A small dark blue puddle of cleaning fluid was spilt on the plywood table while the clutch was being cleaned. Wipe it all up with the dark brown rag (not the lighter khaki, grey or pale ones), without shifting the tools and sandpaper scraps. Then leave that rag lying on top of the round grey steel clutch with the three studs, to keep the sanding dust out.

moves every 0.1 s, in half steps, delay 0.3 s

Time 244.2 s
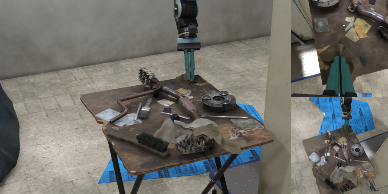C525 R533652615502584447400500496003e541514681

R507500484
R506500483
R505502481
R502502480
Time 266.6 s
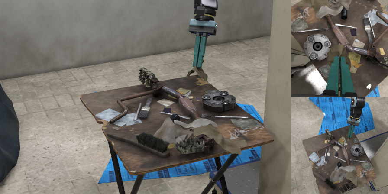C525 R535628584483588456407500537003e550526690

hold
hold
hold
hold
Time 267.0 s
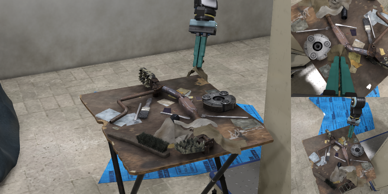C525 R535628584483588456407500537003e550526690

hold
hold
hold
hold
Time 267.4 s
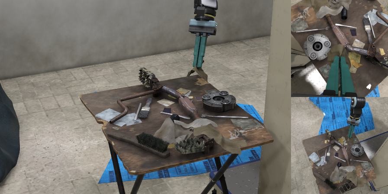C525 R535628584483588456407500537003e550526690

hold
hold
R502500499500498500500
R504500502498496501500
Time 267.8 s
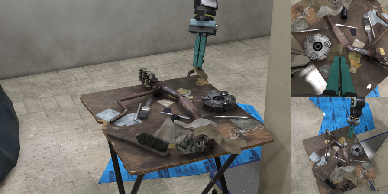C525 R535628584483588456407500537003e550526690

R507502508496490500500
R514506515494482501500
R519510524491474501500
R523512528488468500500
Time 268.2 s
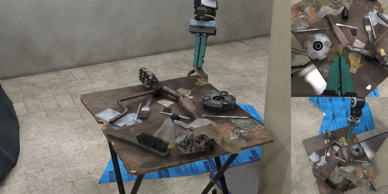C525 R535628585484588455406500535003e550526690

R524512532488466500500
R526514531488466500500
R526514531489466502500
R524514532489466502500
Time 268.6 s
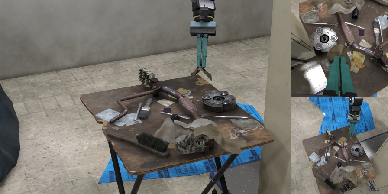C525 R539631590493584446401502515003e550517691

R523514531488468500500
R518516522490472499500
R514520515493480500500
R511528510
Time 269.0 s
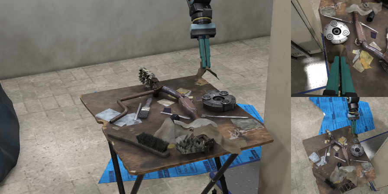C525 R544634597506579439400501490003e545508685

R506534506
R501532502
R500524500
R499514503
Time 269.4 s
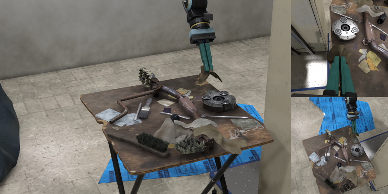C525 R547639600514576437402500479003e540508680

R497506502
R495502503
R495502503
R496502505
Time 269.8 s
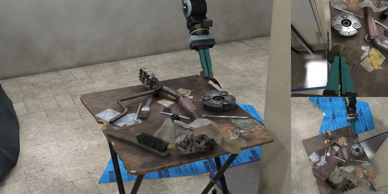C525 R547644601514576437402500479003e540514680

R496502505
R493500504
R493500504
R493500504
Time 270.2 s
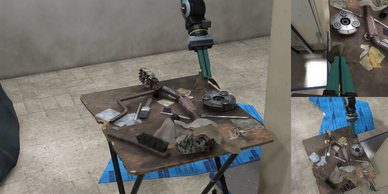C525 R546645601514576437402500479003e540514680

R492502507
R492502507
R491502505
R491500505
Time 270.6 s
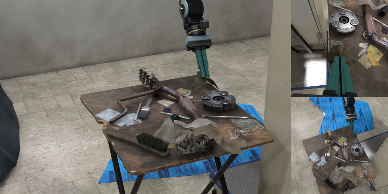C525 R544645602514576437402500479003e539514679

R490500506
R491502508
R491502508
R491502505
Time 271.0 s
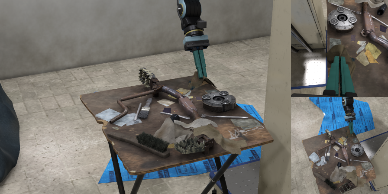C525 R542646604514576437402500479003e538513678

R491502505
R492504507
R491504508
R491504505
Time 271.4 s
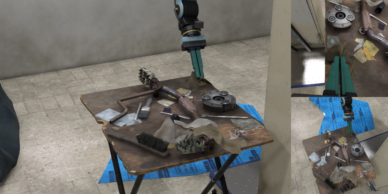C525 R540646605514576437402500479003e538513677

R493506504
R493506504
R491504505
R494504506
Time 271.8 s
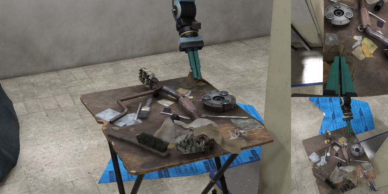C525 R538648607514576437402500479003e537514676

R496504505
R495504503
R493504504
R496504505
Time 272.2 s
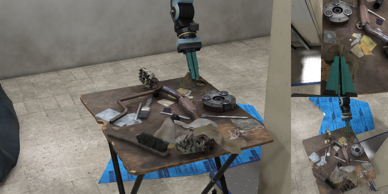C525 R536649608514576437402500479003e536514675

R496502505
hold
hold
hold
